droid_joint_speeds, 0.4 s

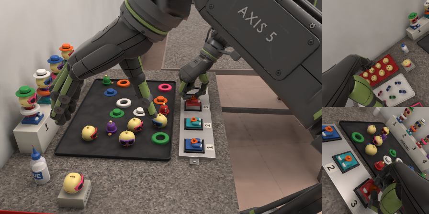R joints 87 63 -118 136 29 -53 71, 362 -173 39, -1 0 -100, 91 42 -1, 5, tips 18 32 107, 19 59 109, 7 45 62, -10 42 56, -22 41 51. L joints 88 64 -61 108 73 -89 40, 498 308 302, 0 0 -100, -100 0 0, 96, tips 15 12 123, 21 -106 124, 4 -106 125, -13 -107 122, -28 -104 102. Torso joints 402. Base. Camera 398 653 530, 7 -84 -54, -100 -8 0

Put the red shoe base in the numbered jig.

[-0.11, -0.04, 0.02, 0.01, -0.19, -0.11, 0.15, 1.00, 0.000, 0.000, 0.000, 0.000, 0.000, 0.000, 0.000, 0.000, 0.000, 0.000, 0.000, 0.000, 0.000, 0.000, 0.000, 0.00, 0.00, 0.00, 0.00, 0.00, 0.00, 0.00, 0.00, 0.000, 0.000, 0.000, 0.000, 0.000, 0.000, 0.000, 0.000, 0.000, 0.000, 0.000, 0.000, 0.000, 0.000, 0.000, 0.000, 0.000, 0.000, 0.000]
